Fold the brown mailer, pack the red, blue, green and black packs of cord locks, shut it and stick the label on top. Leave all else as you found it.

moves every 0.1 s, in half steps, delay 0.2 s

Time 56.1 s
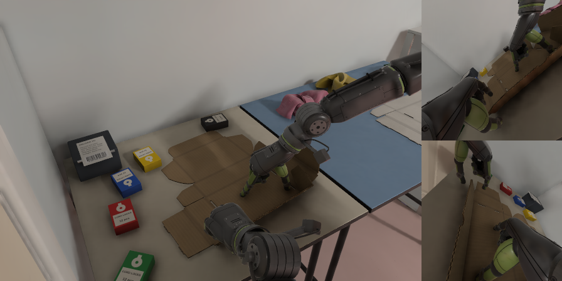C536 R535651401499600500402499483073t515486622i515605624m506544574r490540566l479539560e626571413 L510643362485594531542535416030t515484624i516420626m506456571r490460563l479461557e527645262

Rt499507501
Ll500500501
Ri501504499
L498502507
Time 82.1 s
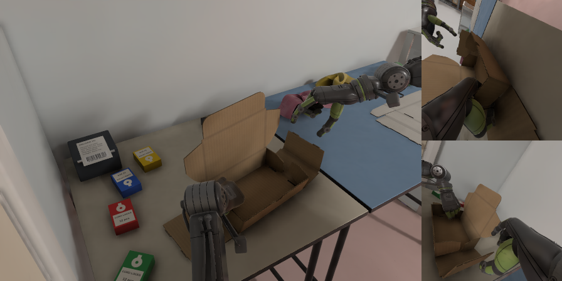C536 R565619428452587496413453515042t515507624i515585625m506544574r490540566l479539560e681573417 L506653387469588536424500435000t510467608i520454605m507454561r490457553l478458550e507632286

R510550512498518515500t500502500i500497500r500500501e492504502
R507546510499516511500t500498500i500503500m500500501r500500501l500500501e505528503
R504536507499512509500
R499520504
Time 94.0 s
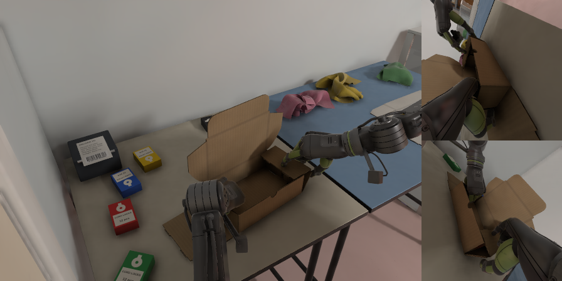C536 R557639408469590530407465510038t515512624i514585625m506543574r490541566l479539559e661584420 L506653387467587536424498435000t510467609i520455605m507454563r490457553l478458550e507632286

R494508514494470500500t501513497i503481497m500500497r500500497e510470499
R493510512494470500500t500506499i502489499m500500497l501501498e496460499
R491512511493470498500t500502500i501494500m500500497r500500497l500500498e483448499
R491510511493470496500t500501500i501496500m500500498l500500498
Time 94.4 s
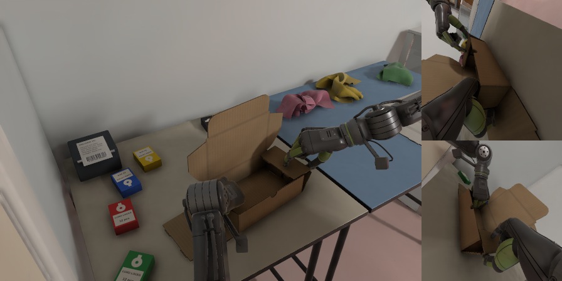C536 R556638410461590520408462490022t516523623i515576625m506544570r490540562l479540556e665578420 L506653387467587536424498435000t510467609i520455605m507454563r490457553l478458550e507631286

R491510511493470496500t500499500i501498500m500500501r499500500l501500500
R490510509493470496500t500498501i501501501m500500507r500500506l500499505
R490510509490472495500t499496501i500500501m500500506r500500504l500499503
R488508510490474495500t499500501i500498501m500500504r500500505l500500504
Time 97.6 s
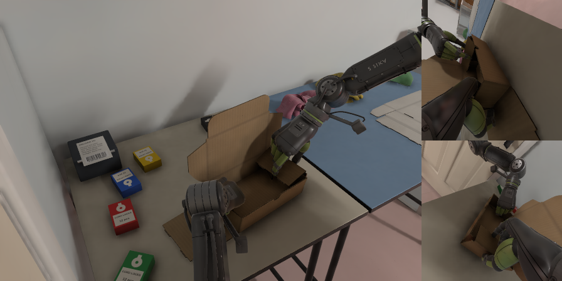C536 R549640410487599510419495441025t517522625i513581625m507544570r490541562l479539556e632551410 L506653387467587536424499435000t510467609i520455605m507454563r490457553l478458550e507632286

Rt500515496i504478497e490512501
R507542508t500516496i504476497m500500499r500500499l500500499
Rt500517496i504475497m500500499
R507542508t500518496i504474497m500500499r500500499e490512501
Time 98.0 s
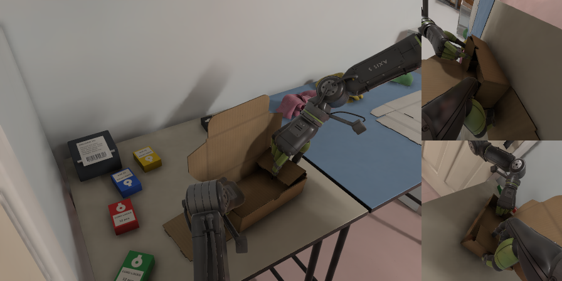C536 R549640410487599510419495441025t517522624i513581624m507544569r490541561l479540555e633552411 L506653387467587536424499435000t510467609i520455605m507454563r490457553l478458550e507632286

R507542508503500489500t500519495i504473496m500500499
Rt500520495i504472496m500500499r500501499l500500499
R507542508t500521494i504470495m500500499
Rt501522494i505469495r500501499l500501499
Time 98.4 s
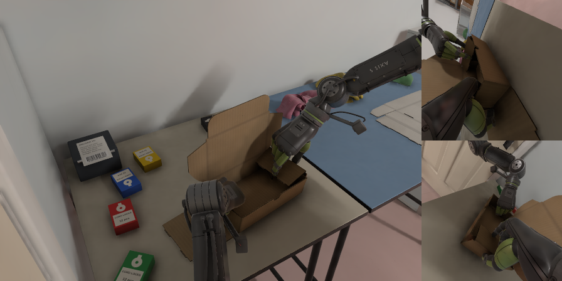C536 R549640410486599509419495441024t517523624i513581624m507544567r490541560l478540554e635554412 L506653387467587536424499435000t510467609i520455605m507454563r490457553l478458550e507632286

Rt501523493i505468494m500501499
Rt501524493i505467494m500501499r500500499
Rt501525492i505466493m500500499l501500499
Rt501526492i505465493m500500499r499500499
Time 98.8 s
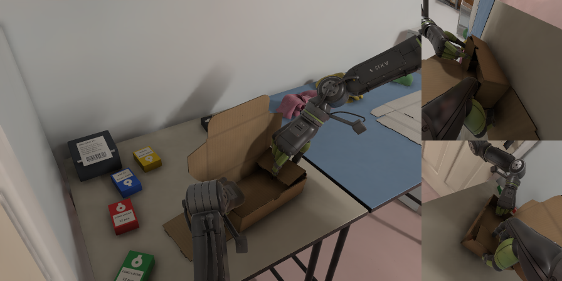C536 R549640410486599509420495441024t517523624i513581624m507544566r490542559l478541553e635554412 L506653387467587536424499435000t510467609i520455605m507454563r490457553l478458550e507632286

Rt501527491i506464492m500500499r499500499l500500499
Rt501528491i506463492m500500499
R507540508501502489500t501529490i506462491m500500499r500501499
R507536508498502492500t502530489i506461490m500500499r500501499
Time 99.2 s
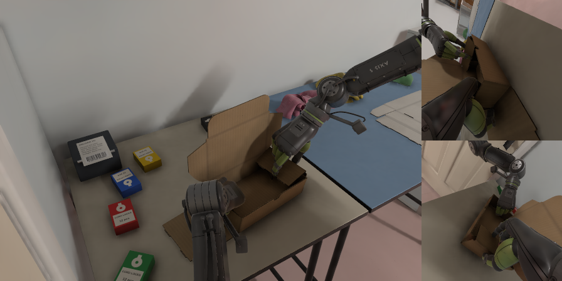C536 R549640410486599509420495441024t517524624i513582624m507545565r490542558l478541552e635554412 L506653387467587536424499435000t510467609i520455605m507454563r490457553l478458550e507632286

R505530509490502495500
R502520508483504499500t502531489i506459490m500501499r500500499l500501499
R500512506478504505500
R497502505477506507500
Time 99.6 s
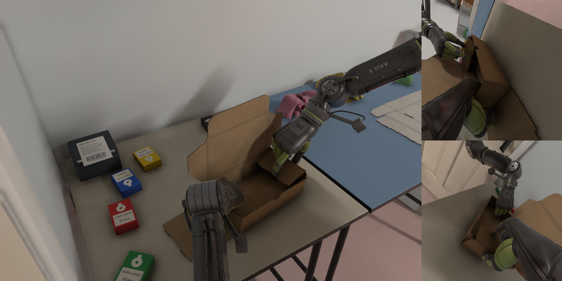C536 R549640410485599503419489442023t516525624i514582625m507545564r490543557l478541552e636556414 L506653387467587536424499435000t510467609i520455605m507454563r490457553l478458550e507632286

R497496505483510512500
R499496504490514516500
R503496503499518517500t505528491i506463490m500500499
R504498501506524513500t506525493i505467492
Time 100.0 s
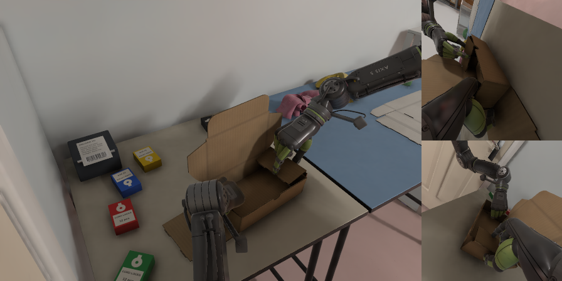C536 R550639410478597490418476448025t513524624i513581626m507545563r490543556l478542551e641563417 L506653387467587536424499435000t510467609i520455605m507454563r490457553l478458550e507632286

R504500499509530508500t505522494i504469493
R505502496508532506500t505523494i503468492
R505502496507532504500t507518496i502473494r500501499
R506504498507534502500t508515498i501476496
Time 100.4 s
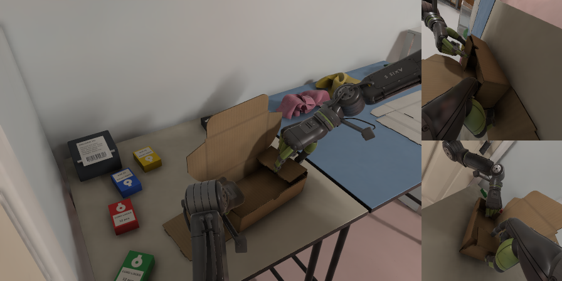C536 R550639409470595501411472463025t508523623i517582626m507545562r490543556l478542551e649560418 L506653387468587536424499435000t510467609i520454605m507454563r490457553l478458550e507632286

R508504498508534500500t509512498i500478496m500499501r500500501l501499501
R507504496508534500500t509504500i498485498m500499505r500498503
R507504496508536498500t508494501i496494499m500497508r500499505l501497505
R507504496508536498500t508492501i496497499m500499508r500498507l500498505
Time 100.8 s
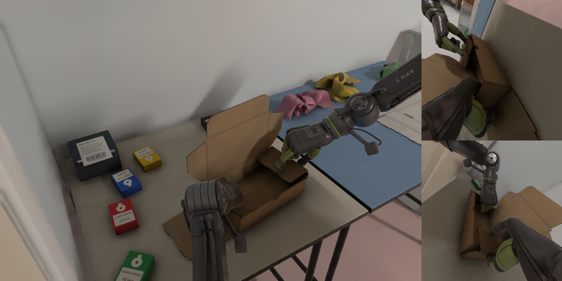C536 R551639408470595512406473478026t506523623i520583626m507545563r490543557l478541552e648555416 L505653387468587536424499435000t510467609i520455605m507454563r490457553l478458550e507632286

R506506492508534498500t506487500i498504499m500500506
R502506493507532496500t503495500i498500500m500501504r500499504l500500502
R502506493505532496500t501493500i498504500l501500502e463484482
R502506493505532496500t499499500i498501500r500500502e472500492
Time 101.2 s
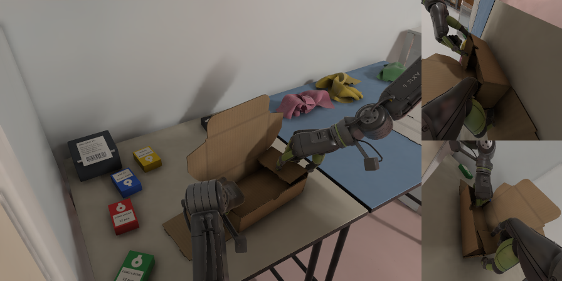C536 R553639407475594524403474501036t515512624i516583625m507543573r490541564l478539557e642548412 L506653387468587536424499435000t510467609i520455605m507454563r490457553l478458550e507631286

R500506492501532496500t499495500i499505500l501500502e476512497
R498504492499532496500e477516501
R497506490498530499500i500502500l500500501e480524504
R495506491496530501500t500499500e481528506
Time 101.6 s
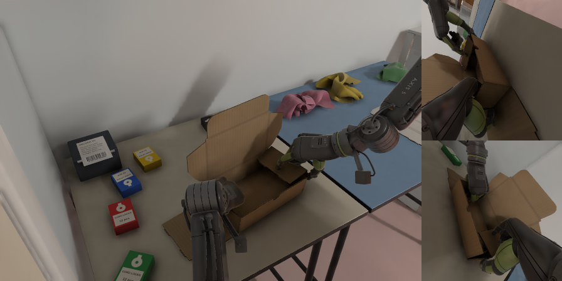C536 R554639405483594531406476522043t515508624i514588625m507544574r490540566l479539559e636547410 L505653387468587536424499435000t510467609i520455605m507454563r490457553l478458550e507632286

R494506494494532502500i501499500e478528503
R492504494493532504500i501497500e477528501
R490504495494530506500i501496500e480536504
R488504495494528506500i500495500e483544507
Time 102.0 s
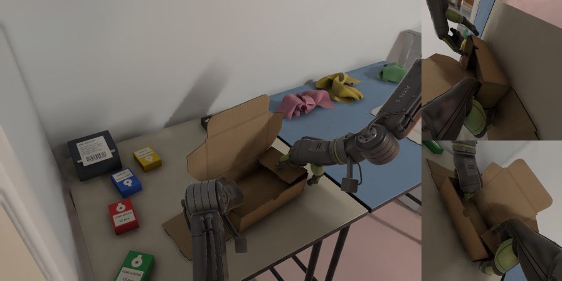C536 R554639403489594531413476544046t515506624i515591625m507544574r490540566l479539560e632552411 L506653387468587536424499435000t510467609i520455605m507454563r490457553l478458550e507632286

R489504497495524504500e485542507
R491504499497518503500i500495500e489534505
R494504500497510503500i500495501e495522504
R496504501498504501500i500495501
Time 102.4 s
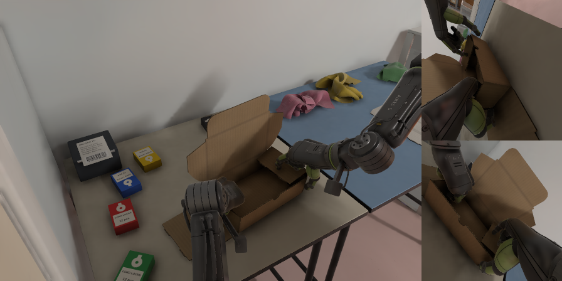C536 R552639401492595530425474561045t515506624i515589625m507544574r490540566l479539560e628562412 L505653387468587536424499435000t510467609i520455605m507454563r490457553l478458550e507632286

Ri500494501
hold
Ri500494500
Ri500494500
R497504503498500501500i500495500
R497506503501500502500t500503500
R497506503501500504500t501514500i501486500m500500498r500500498l500500498
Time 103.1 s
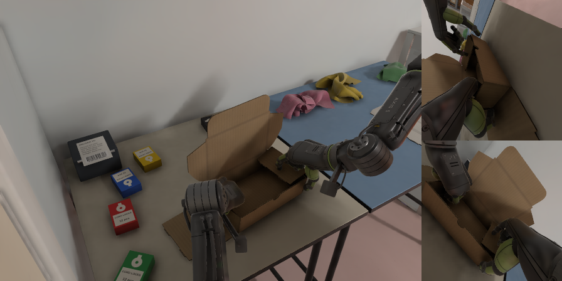C536 R552639401492595530427473563044t515506624i515588625m507544574r490540566l479539560e627563412 L505653387467587536424499435000t510467609i520455605m507454563r490457553l478458550e507631286

R497506505t501522498i502478498m500500497r500500497l501500497
R495508506501500502500t502531494i503467494m500500497r500500497
R494508508500502500500t502529494i503471494m500500497r500500497l501501497
R492510509497504497500t502524494m500500497r500500497e501514504
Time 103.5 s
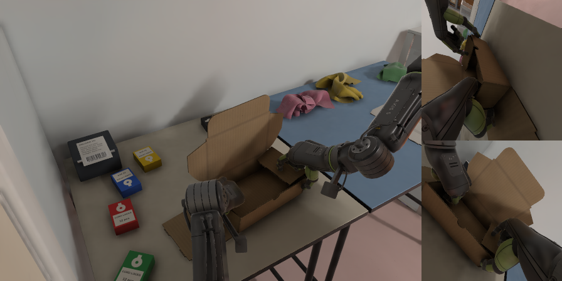C536 R552639401490594532427471563033t515514625i516580626m507544572r490540565l479539558e628563412 L505653387467587536424499435000t510467609i520455605m507454563r490457553l478458550e507631286

R493512511495508491500t501516497i500489498m500500497r500500497l500501498e499526504
R495518512491512486500t501511498i499496499m500500497l500500498e492524500
R496522514490516482500t502509498i499498500m500500499l500500499
R498526515492520481500t502503499i498504501m500500503r500500502l500500502
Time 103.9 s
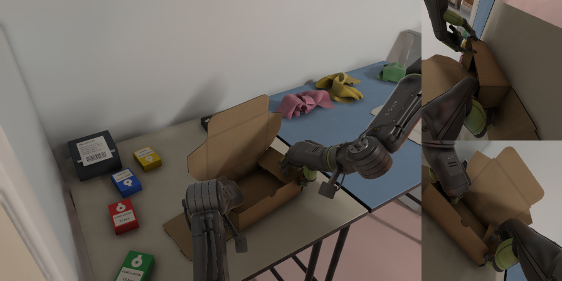C536 R551639401492594532429472564017t514523624i518565623m507544568r490540561l479540555e627566413 L506653387467587536424499435000t510467609i520455605m507454563r490457553l478458550e507632286

R503528516493520483500t502497500i498510502m500500506r500500504l500500503
R505530515491516486500t502496501i498512503m499500506r500500504l500499503
R507530517493510490500t502496501i498514504r500501503l500500502
R509530516t501497500i498517504m500500502r500500502l500500502
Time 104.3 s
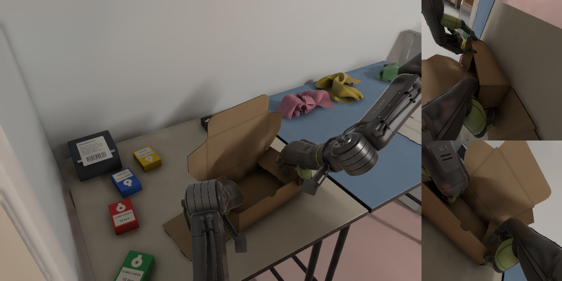C536 R550639401504596529434481573019t513521624i517565622m507544570r490540562l478540556e622566410 L505653387467587536424499435000t510467609i520455605m506454563r490457554l478458550e507631287

Rt500499500i497519504
Ri497522504l500500501
Ri497523503l501500501 L499538498
R510530518496502495500i497525503
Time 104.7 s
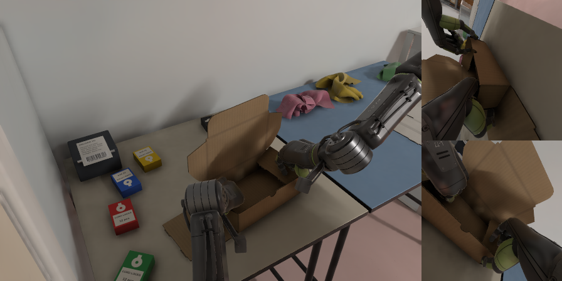C536 R550639401507596527436483575023t515517625i517566623m506543574r490540565l478540558e621566410 L505653387467587536424498435000t510467609i520455605m506454563r490457554l478458550e507631287

R509528516497496497500t500502500
R508524512499488498500t500498500i499521500
R506516506500480500500t500496500i500515498
R506508505501474502500t501503499i502500499m500500499
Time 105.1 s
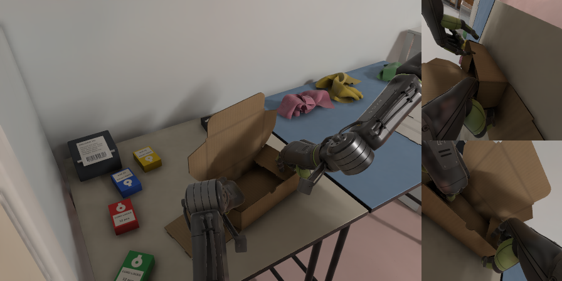C536 R551640401507596528434483573032t515517625i513585627m506544574r490540566l479540559e622567410 L506653387468588536424499435000t510467609i520455605m506454563r490457553l478458550e507631287

R503502503502472501500t501514498i502481501m500500497r500500498l500500498
R505500503503470497500t501518497i502474500r500500497e528484508
R507502504502468493500t501517496i502474499m500500497r500500498
R509504508502468493500t501507498i502484499r500500499
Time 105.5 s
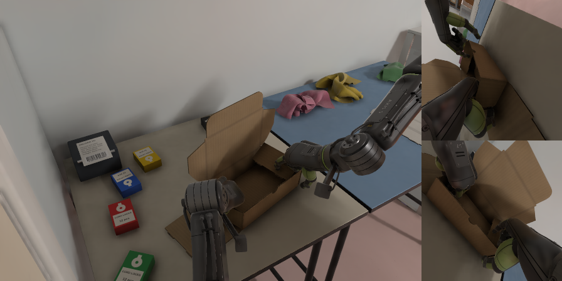C536 R552641402500595532423480560032t516520624i514591626m506544573r490540565l479540559e627566413 L506653387468588536424499435000t510467609i520455605m506454563r490457553l478458550e507632286

R509506510502470493500t500491502i501497500m500500501r500500501l500500501
R509508510502470493500t499477504i500506500m500500503r500500502l500500502
R508508512505470494500t498476503i499508499m500500504
R504508513505470496500i499508499r500500502e531490507
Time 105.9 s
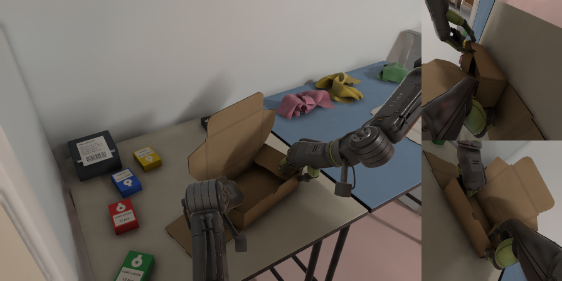C536 R554640403495594535409481538017t516528623i516578626m506544571r490540564l479540558e636563415 L505653387467588536424498435000t510467609i520455605m506454563r490457553l478458550e507632286

R500506515505470496500t500498500i499501500
R496504516503468497500t500500499i499501500
R496504516502468499500t500503500
R496502516500468500500t500504500i500498500m500500499
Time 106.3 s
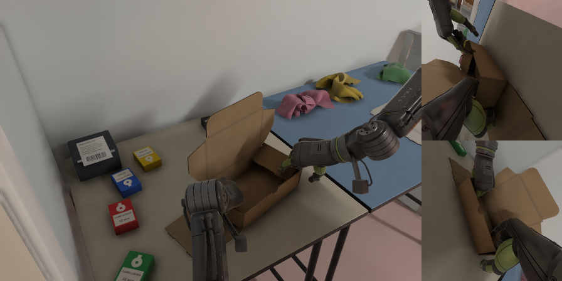C536 R555641404490592537403482519039t515510625i515585625m506544575r490540566l479540559e641561416 L505653387468588536424499435000t510467609i520455605m506454563r490457553l478458550e507632286

R494502514498468499500t500510500i501492500m500500498r500500498l500500499
R492502515498470499500t501517498i502483499m500500497r500500497l500500497
R491502513498470499500t500508499i501492500m500500497
R493504512495470497500t500494500i500499500m500500502r500500502l500500501
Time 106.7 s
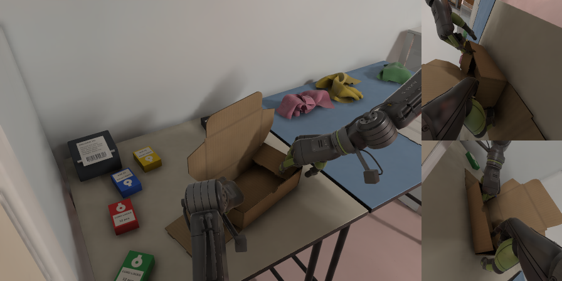C536 R555640407482592534402482495032t515516624i514582625m506544574r490540566l479540559e647560417 L505653387468588536424499435000t510467609i520455605m506454563r490457553l478458550e507632286

R491502513494470495500t498496500l500499503
R491502513493470496500t499503500i501496500m500500502r500500501
R491502511490470495500t500509499i501492499m500500498r500501498l501500499
R491502511489470493500t500508499m500500497r500500497l501500497
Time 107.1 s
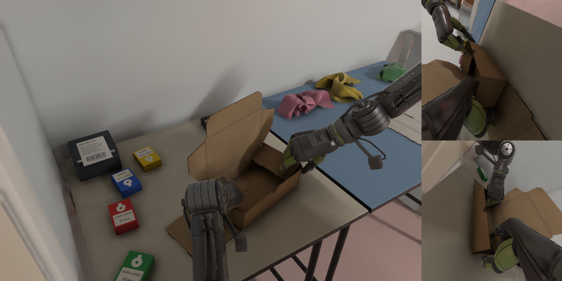C536 R554640408476593527405483474030t516516624i515579625m506544574r491540566l478539559e648556416 L505653387468588536424499435000t510467609i520455605m506454563r490457553l478458550e507632286

R491502511489472493500t500506499i501493499m500500497r500500497
R490502509489474493500m500500497r499500498l500501498e464488486
R490502507491478490500r499501498e470502492
R492504507490486486500t499505500i500494500m500500499r500501499e471506494
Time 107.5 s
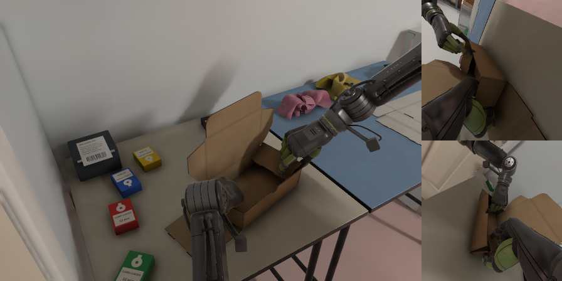C536 R552640410474596514412483455023t516521624i515576625m506544571r491540563l479539557e640548411 L505653387468588536424499435000t510467609i520454605m506454563r490457553l478458550e507632286

R491506505490492482500e470506492
R489508505491494484500t499506499m500500501r500500501e471510494
R489510505491496486500l500500501e474514496
R491510505490496488500e480516498
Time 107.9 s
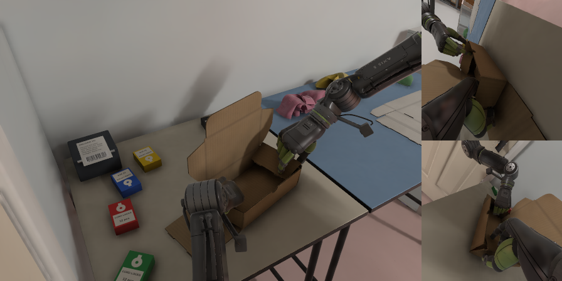C536 R552640411482598504417487446022t516521624i515574625m507544569r490541561l479540556e634548410 L505653387468588536424499435000t510467609i520455605m506454563r490457553l478458550e507631286

R493510504491498490500e486520502
R493512504491498492500e489520504
R493514504492498494500e489522505
R493516504494498495500e491522505
